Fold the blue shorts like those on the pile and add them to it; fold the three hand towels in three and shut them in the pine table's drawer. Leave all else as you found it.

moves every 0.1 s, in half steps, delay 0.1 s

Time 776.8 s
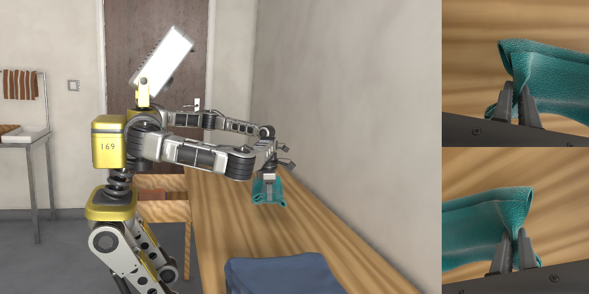C514 R550623544512599507484509402009e517570474 L558623592509599490482492402010e491566634

R451486495499530502500 L498484477500530500500
R450490497500532500500 L499488476500532500500
R450488497500534500500 L499488476500534500500
R451488495500534500500 L499488476500534500500
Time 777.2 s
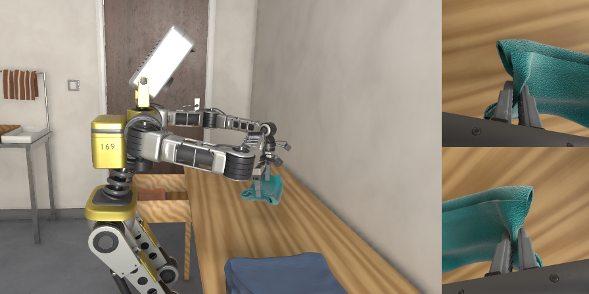C514 R540621543514599504464509407009e516569471 L558621587506599488463492408010e492565631

R450490497500532500500 L499488476500532500500
R450490497500532500500 L498490477500532500500
R451490502499534502500 L496490481499532502500
R451492525501532503500 L489492498500530500500
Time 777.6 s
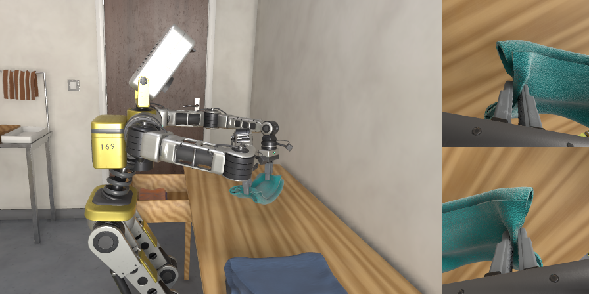C514 R529618543514599500444508418009e516569471 L557618583503599487442491419009e494564627

R451496552502530501500 L485496516500530500500
R449498565500530500500 L482498529500530500500
R451498566500530500500 L481498530499528502500
R450498563500530500500 L480498528499528502500
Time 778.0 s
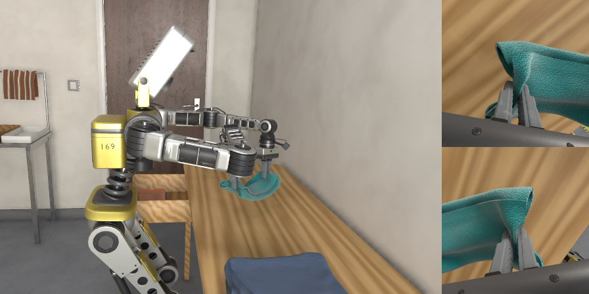C514 R518618555514599498427508432009e519569485 L553617587500599487426491433009e492564632

R450498563502530501500 L480498528500530500500e488492526
R450498563502530501500e499486575 L482498529500530500500
R455498559501528498500e497474572 L483496527500526500500
R472498537501518498500 L489498517500518500500
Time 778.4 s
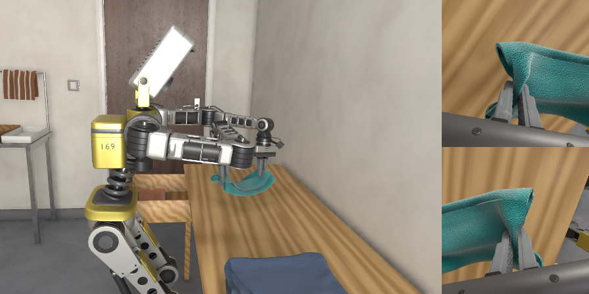C514 R508617568513599495415509448009e518567501 L549617593498599487414491449009e489563638

R490500512
hold
hold
hold
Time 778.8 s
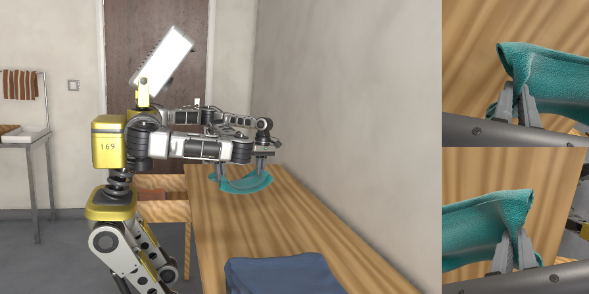C514 R507617570513599495414509451009e518567503 L549617594497599487413491452009e489563638

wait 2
B500500502
B500500508
B500500516
B500500525
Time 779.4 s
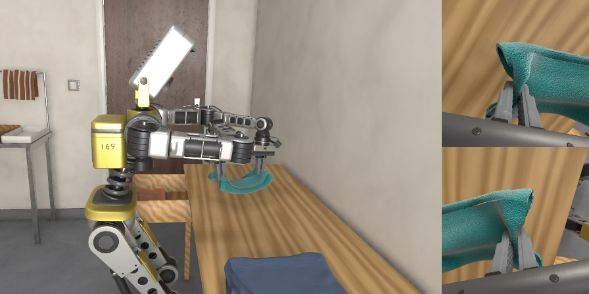C514 R506617571513599496414509449009e519567505 L548617596497599487414491450009e486563640

L499500502 B500500533
R499498502 B500500541
L499500502 B500500548
R499500502500498500500 L499500502500498500500 B500500555
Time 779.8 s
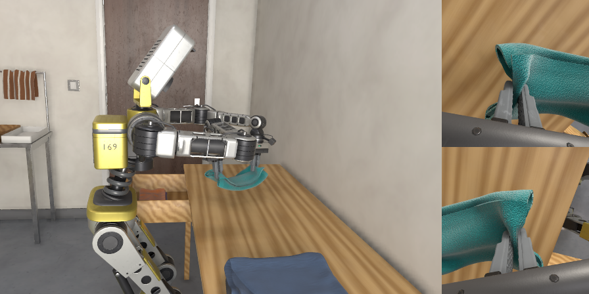C514 R503617580513599497420509441009e523567517 L542617609499599487419491442009e474563647

B500500562
L499500502 B500500567
B500500571
R500500500500498500500 B500500575
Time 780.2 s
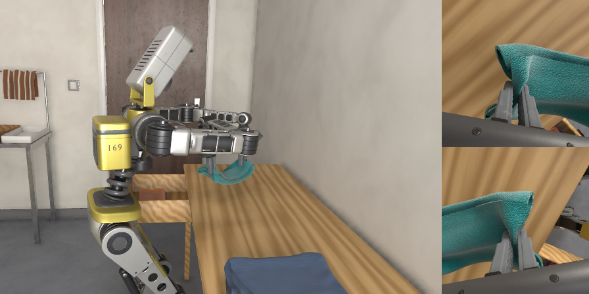C514 R494617595514599499433509426009e526567537 L527617631502599487432491428009e453563655

L500500500500496500500 B500500579
B500500581
R498498499500498500500 B500500583
B500500583
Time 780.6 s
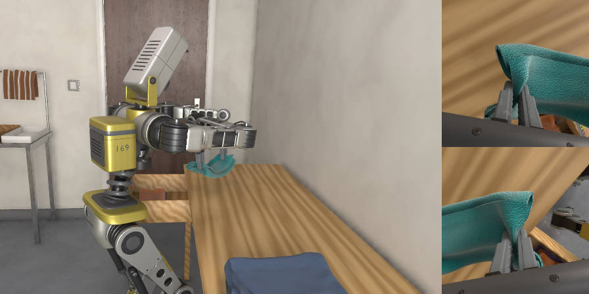C514 R480617610513599503453509412009e525567563 L503617653505599487452491413009e425563659

B500500582
R500500500 B500500581
B500500579
B500500576
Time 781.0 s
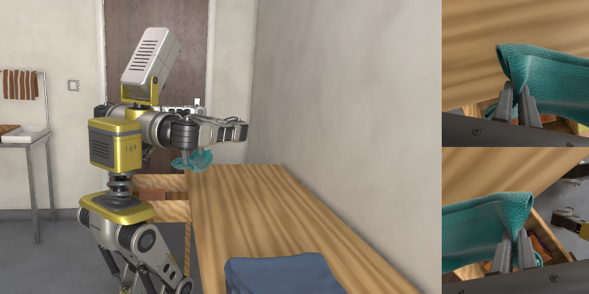C514 R462617623512599506476509403009e517567587 L474617670508599489475491404009e396563656

B500500571
B500500566
B500500561
B500500555
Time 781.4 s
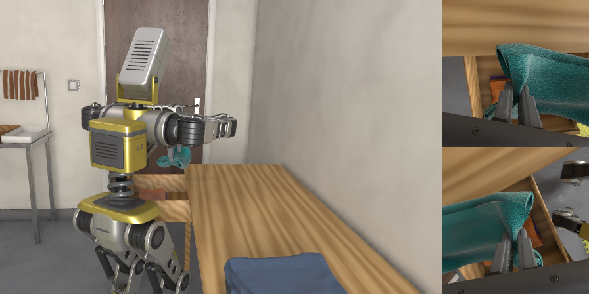C514 R444617629511599508497509400009e506567605 L446617678510599491496491400009e374563649

B500500549
B500500541
B500500533
L503498499 B500500525
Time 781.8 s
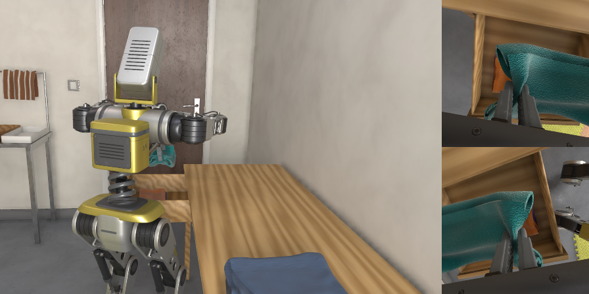C514 R432617631510599510511509401009e497567616 L427617680511599492510491401009e361563642

B500500517
R503500499 L503500499500500500500 B500500508
L502500501
hold
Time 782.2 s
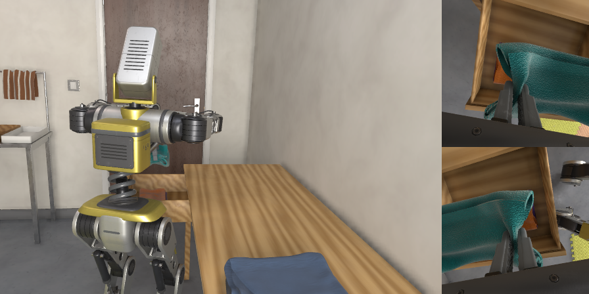C514 R429617632509599510515509402009e495567618 L422617680512599493513491401009e358563640

hold
hold
R497540501 L497540501
R497580501500498500500 L494580501
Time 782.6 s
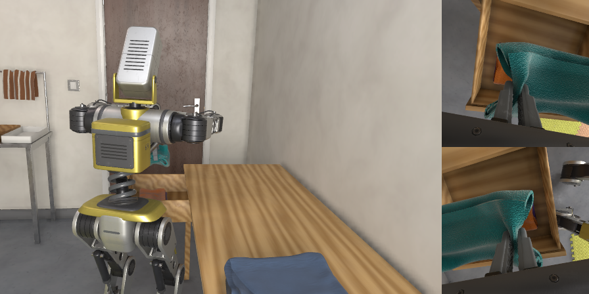C514 R429618632509599510515509401009e495568618 L422617680512599493513492401009e358565640

R494596501 L493600500
R494594501 L494594501500498500500
R496594500 L496594500
R497590501500496500500 L494592501e509536494
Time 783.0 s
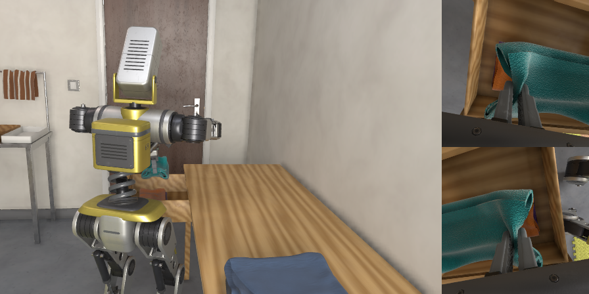C514 R428641632509599510515509402009e494579616 L420641680511599492513491401009e359575639

R497572501 L496574502
R498552499 L497552501
R498542499 L498542499
R498542499 L500542500
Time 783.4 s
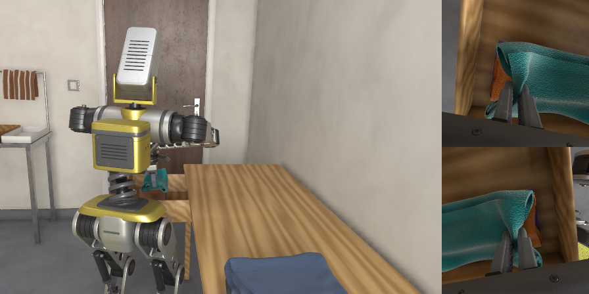C514 R427653632509599510516509402009e492585615 L420653680511599492513491401009e361581638

R500542500 L500542500500496500500
R500540500 L497540501
R494534498 L493534500
R487524499 L489526498
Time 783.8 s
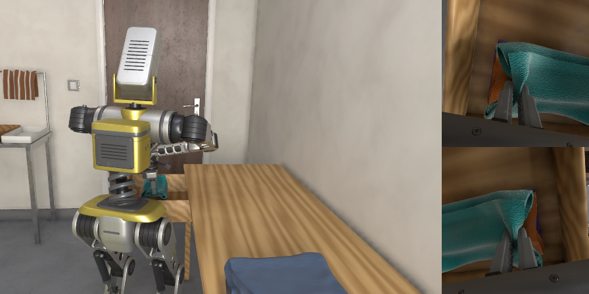C514 R427662632509599510516508402009e490589613 L419662680511599493515491401009e363586636

R485520498 L485520498
R485520498 L485520498
R485522498 L485522498
R485522498 L485522498
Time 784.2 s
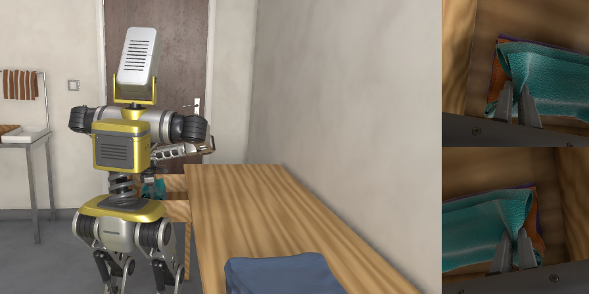C514 R424667631509599510516508402009e486592613 L416667679512599493515491401009e362588635

R491518499 L491518499
R497516501 L497516501
R500516500 L502516501
R503518499 L503518499
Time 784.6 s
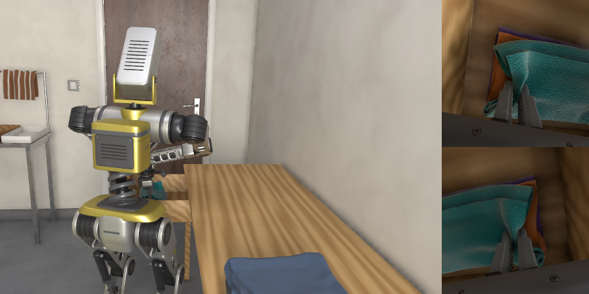C514 R422671631509599510516508402009e484594612 L415671679511599493515491401009e362590635

R503518499 L503518499
R502516501 L502516501
hold
R500502500
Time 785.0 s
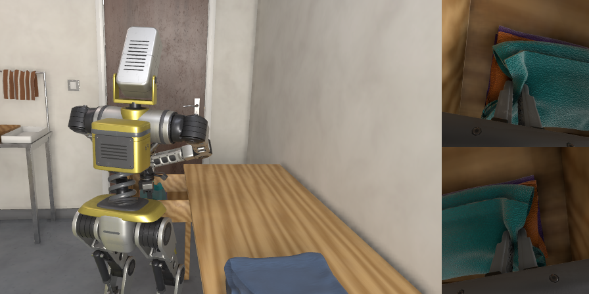C514 R423674631509599510516509402009e484595611 L415674679511599493515491401009e364591634

hold
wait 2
R501500498500500500527 L499502502500502500527
R500500496 L500502504
R502500494 L501500506
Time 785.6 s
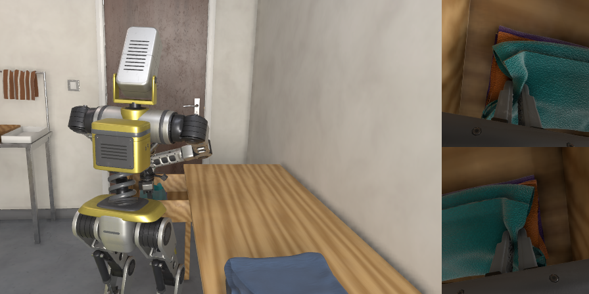C514 R423674631509599510516509402036e484595611 L415674680511599493514491401036e365592634

R502500494500502500540 L501498506503500499540
R502498494500502500540 L498498506503500499540
R502496494500500500517 L497498505500500500516
R500496496 L498496506
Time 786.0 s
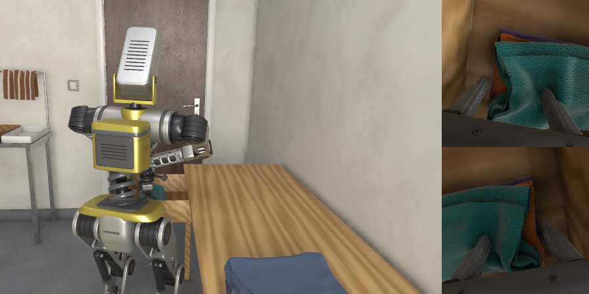C514 R423674629509599510515509402083e485595611 L415674681512599494514492401076e365591634

R500496496 L501496506
R500496496 L500496504
R500494496 L498494506
R502480497 L500480504
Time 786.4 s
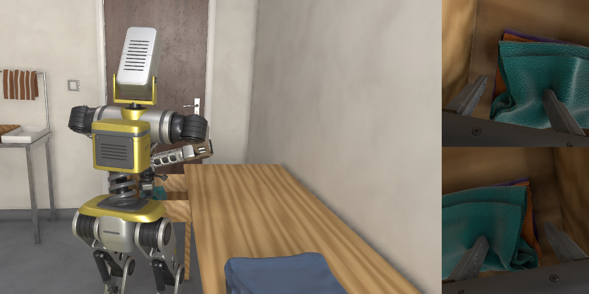C514 R423673628509599510516509402082e485595611 L415673682512599493513492401082e366591634

R501466498 L501466503e486476508
R500458500 L499458502
R500458500 L500458500
R500458500 L500458500
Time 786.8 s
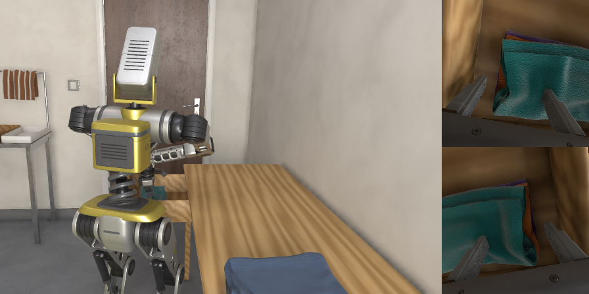C514 R423666628509599510516509402082e487591613 L415666682512599493513492401082e362586636

R497456498 L497456501
R480446494 L478444500
R461434490 L459434498
R451428488 L450428497
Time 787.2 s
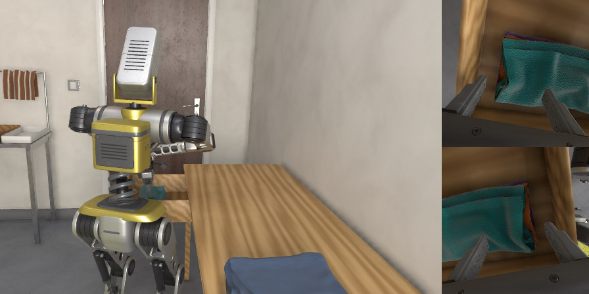C514 R420655627509599510515509402082e485586615 L412655682512599494514492401082e354580636

R451426488 L450426497e444458495
R453426489 L452426498
R456432491 L454432497
R473458494 L471460498
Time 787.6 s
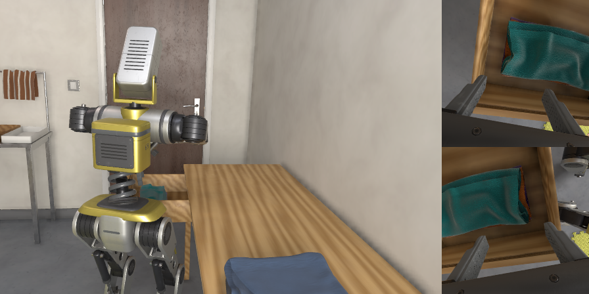C514 R410639625509599510516509402082e476579617 L401639682512599494514492401082e343572635

L491486499
R500500500
hold
R500502500499498502497 L500502500500496500497
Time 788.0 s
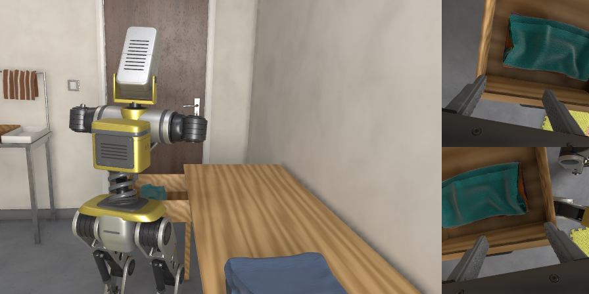C514 R408635624509599510515509402082e475578618 L399635681512599493513492401082e342572634

R503506502497486501500 L504506500501484503500
R508510505497472501500 L509510501500472504500
R510512506496466502500 L513512499500466504500
R511512505494464501500 L513512499500466504500
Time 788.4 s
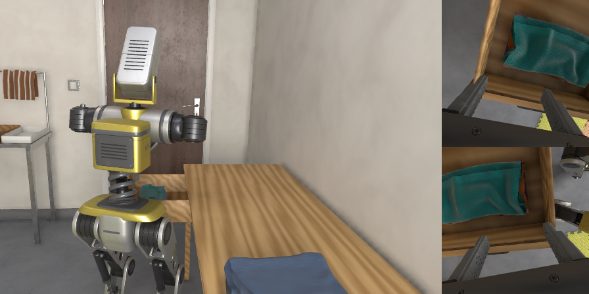C514 R409637625507599510529507404079e477578618 L400637681511599495528492404079e343572635

R511512505494464501500 L514512500500466504500
R511512505496466502500 L512510500500464504500
R511512505497466501500 L512510500501464506500e511498505
R510510506496466500500 L513512499501466506500e513494506
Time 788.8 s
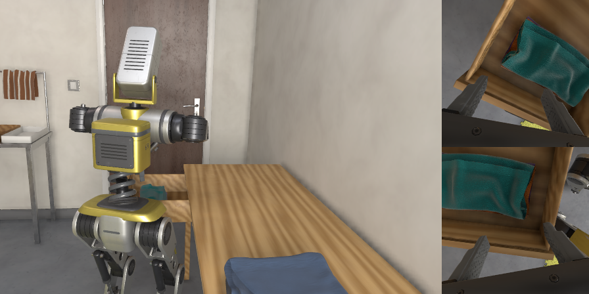C514 R411639626504600508553504415079e481578618 L403639681508600497552493415079e345573636

R510510506494466501500 L513512499500466504500e512500503
R511512505494466501500 L510512499500464504500
R511514505494466501500 L513512499500464504500
R511512505496466502500 L513510499500466504500
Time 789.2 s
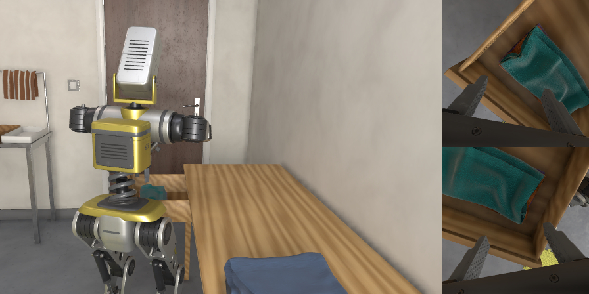C514 R413642627502600504573502432079e484578618 L405642681505600499573496432079e349574636

R511512505496466502500 L510510499500466504500
R510510504496464500500 L510512499501466506500
R511510505496464500500 L511512498501466506500
R511512505497466501500 L513512499501464503500
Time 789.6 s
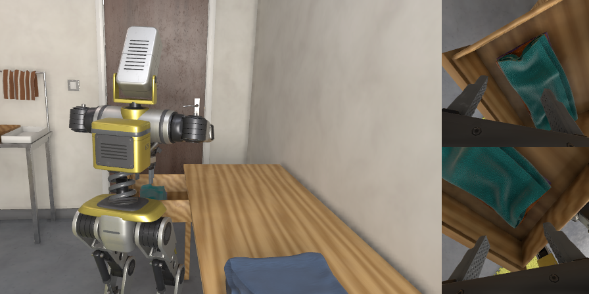C514 R416645628500600501590500456079e487578617 L408645681501600500590499456079e352575637

R513522506497466501500 L514520500499464502500
R512528503497466501500 L513528501500466500500
R512532503500466500500 L514532500500466500500
R512532503500466500500 L514532500500466500500
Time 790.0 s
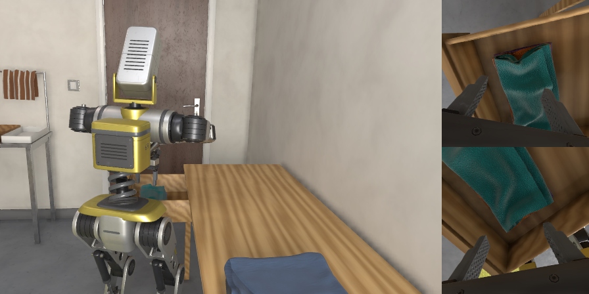C514 R418649629499600499597500477079e488580617 L411649681500600500597500477079e356578637

R514532504500466500500 L514532500500466500500e521510501
R514532504500466500500 L513532501500466500500
R514532504502464501500 L513530501502466501500
R512532503502468501500 L513532499500468500500
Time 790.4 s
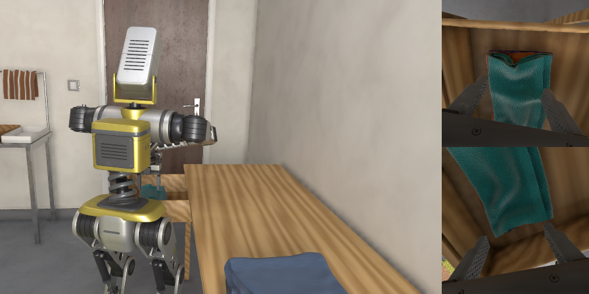C514 R421656630499600500600501503079e490582616 L414656681500600500600500503079e361581637

R508532503500480500500 L507532500500480500500
R502534501 L503534499
R500534500 L500534500
R500534500 L500534500
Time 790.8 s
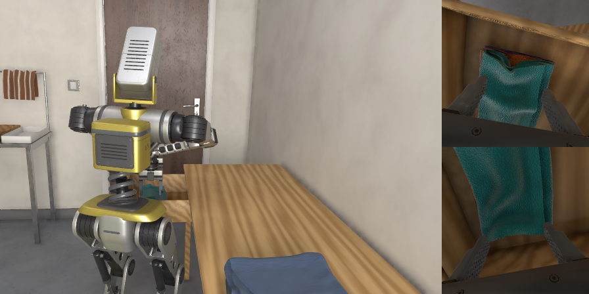C514 R422664630499600500599501516079e489585615 L415663681500600500599500516079e364586636

R500534500 L500534500
R499532502 L501534498
R500526500 L501528498
R500522500 L500520500
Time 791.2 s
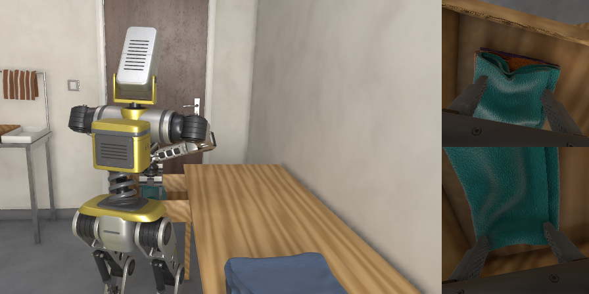C514 R423671630499600500599501515079e488589614 L415671680500600500599500515079e366589635

R500518500 L500518500
R500518500 L500518500
L500510500
hold
